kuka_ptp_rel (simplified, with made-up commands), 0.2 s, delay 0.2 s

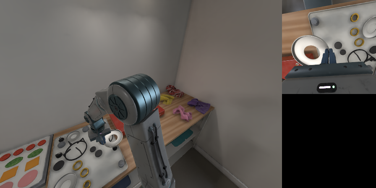R joints -10 11 11 123 -3 47 23, 424 128 153, -1 -1 -100, 1 100 -1, 2. Torso joints 535. Base. Camera 1 104 711, 74 -44 -51, -51 -86 0

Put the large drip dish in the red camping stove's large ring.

PTP_REL {A1 3.63, A2 2.85, A3 -1.74, A4 -4.64, A5 0.12, A6 1.72, A7 -5.56}
GRIP(0.0)
